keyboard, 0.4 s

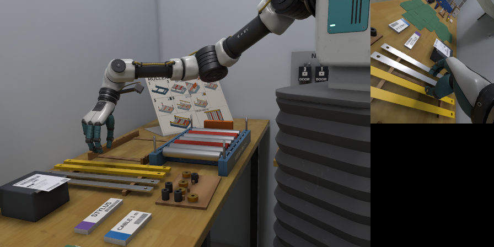R -260 277 936, -1 100 -1, -40 -1 -92, 36, tips 15 21 124, 23 72 125, 7 73 125, -10 40 66, -22 39 59. Base. Camera 380, -1 22 97, 100 4 0

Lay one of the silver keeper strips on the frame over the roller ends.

B 13 -3 5.9
